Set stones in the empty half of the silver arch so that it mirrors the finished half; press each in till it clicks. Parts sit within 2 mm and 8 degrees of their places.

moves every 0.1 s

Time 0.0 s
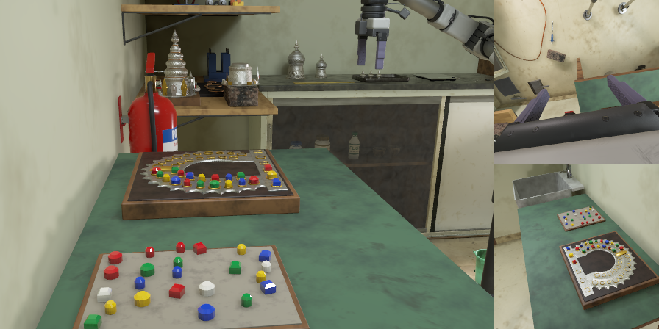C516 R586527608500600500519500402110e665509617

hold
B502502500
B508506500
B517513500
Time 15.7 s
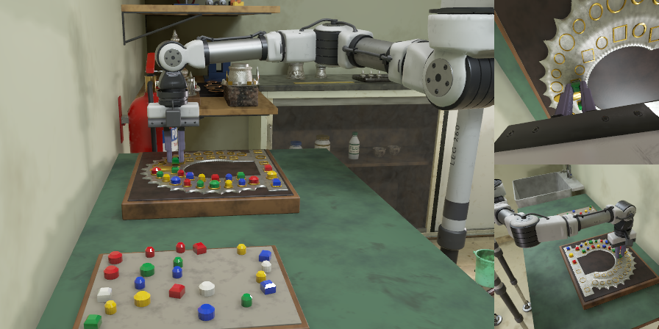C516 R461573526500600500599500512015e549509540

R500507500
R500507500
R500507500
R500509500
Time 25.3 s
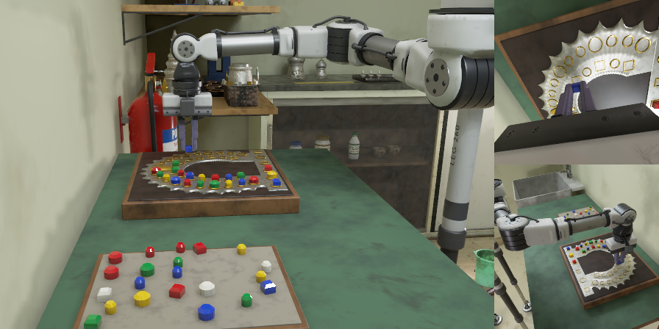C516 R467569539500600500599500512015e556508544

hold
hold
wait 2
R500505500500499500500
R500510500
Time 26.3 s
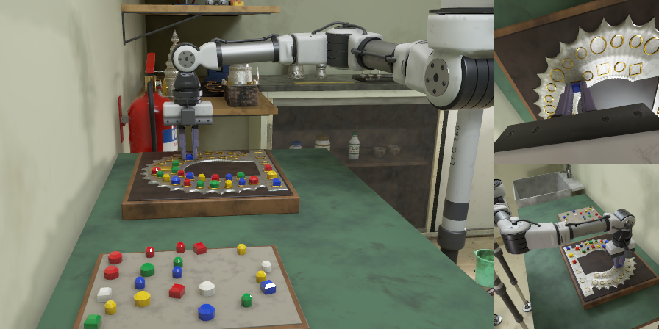C516 R467575539500600500599500513015e556511544

R500507500
R500509500
R500511500
R500511500
hold
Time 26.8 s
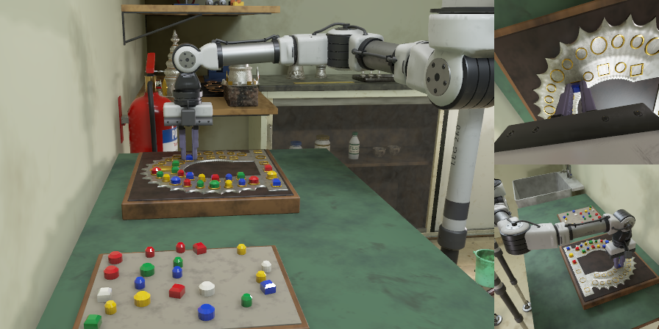C516 R467575539499600500599501513015e556511544

hold
R500506500
R500502500500500499510
R500501500500500500507e501496500
hold
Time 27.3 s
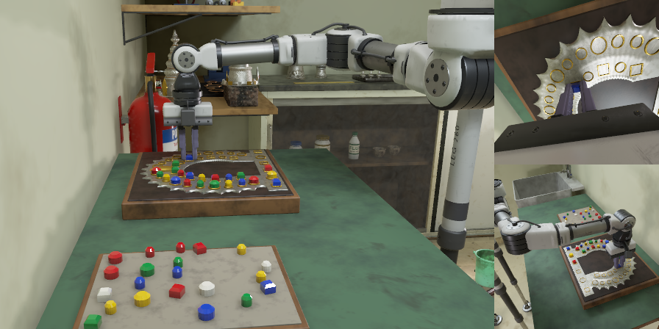C516 R467575539500600500599500513015e556511544

hold
hold
hold
hold
hold
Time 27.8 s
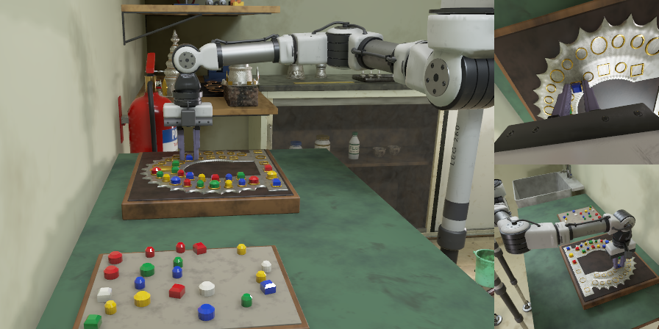C516 R467575539499600500599501513022e556510544

R500492499
R501483496
R503480482500505500500
R504484466500510500500e502487499
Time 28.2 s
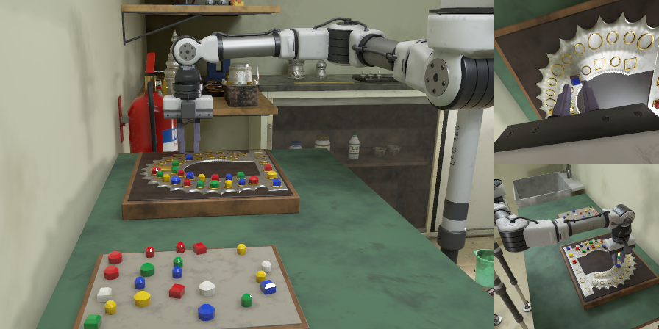C516 R468570536499600500599501510022e557508544

R505491453500514500500e499488498
R506496446500517500500e496491497
R507499444500518500500e493493496
R507499444499517500500e491492495
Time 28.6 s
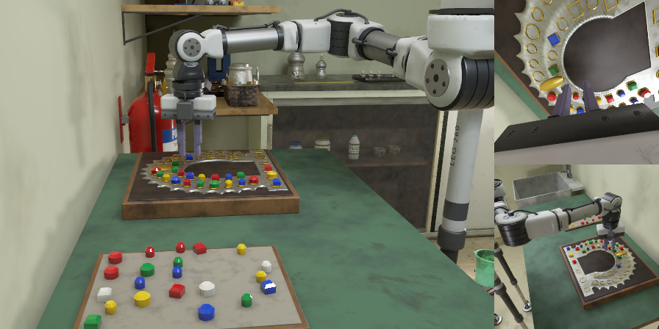C516 R471567514499600501599501487022e555503543

R507500444499517500500e488494494
R507500444499518500500e484495492
R507500444499518500500e481495490
R507500444500518500500e479493488
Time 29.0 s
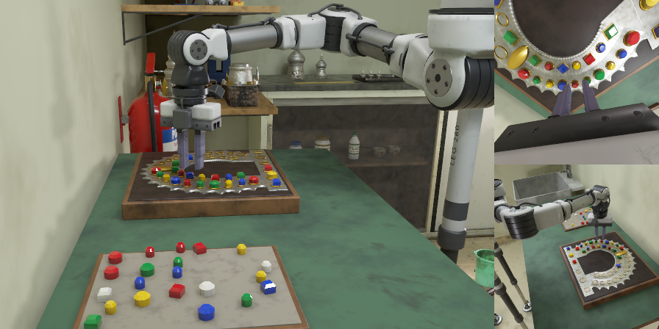C516 R474567491500600500593500462022e549501539

R507500444500517500500e476492485
R507500444499517500500e474494483
R507500444499518500500e473494481
R507500444499518500500e472492478
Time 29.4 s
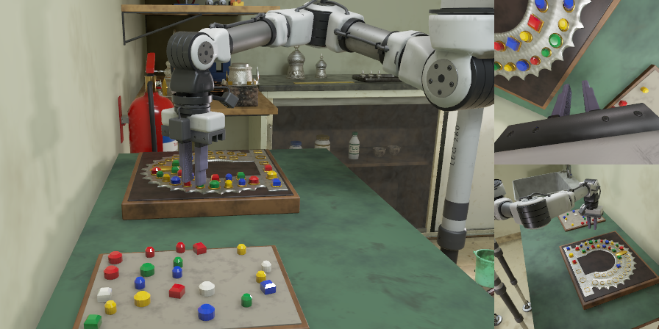C516 R478567467500600500580500440022e539497532

R507500444499518500500
R507500444500518500500
R507502445500517500500e469496469
R507505448499516500500e472496469
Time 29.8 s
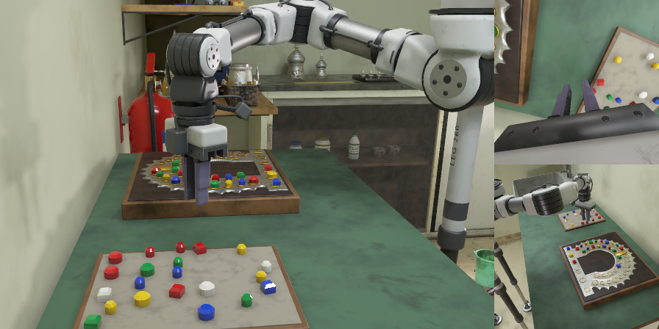C516 R482567443500600500562501421022e526495519

R506512460499513500500
R503518474500508500500
R501517488
R500511496499501500500
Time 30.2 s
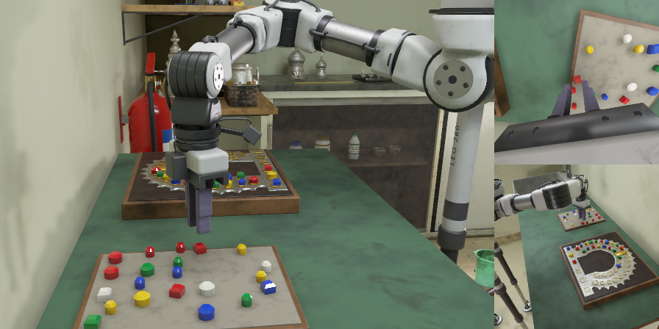C516 R484574430500600501551501414022e519497510

R500505500
hold
hold
hold
hold
